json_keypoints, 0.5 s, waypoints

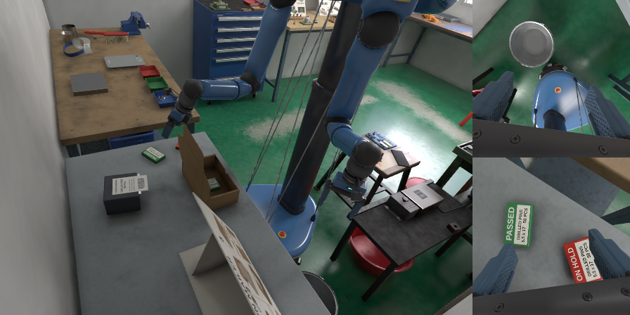R 565 -219 919, 25 -33 -91, -82 -58 -2, 94. L 273 426 916, 9 0 -100, 51 -86 4, 94. Base. Camera 975 703 1621, -50 -59 -64, -81 57 11
{"right": {"points": [534.6, -179.6, 1028.1, 611.0, -186.6, 919.8, 518.2, -252.0, 918.0]}, "left": {"points": [262.4, 425.4, 1035.4, 302.5, 376.9, 918.4, 244.4, 474.9, 913.4]}, "base": [0.0, 0.0, 0.000]}

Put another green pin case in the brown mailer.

{"right": {"points": [625.3, -154.6, 998.8, 696.9, -183.8, 890.8, 590.6, -223.9, 891.0]}, "left": {"points": [262.4, 425.4, 1035.2, 302.5, 376.8, 918.2, 244.4, 474.8, 913.2]}, "base": [-0.2, 0.3, -0.001]}
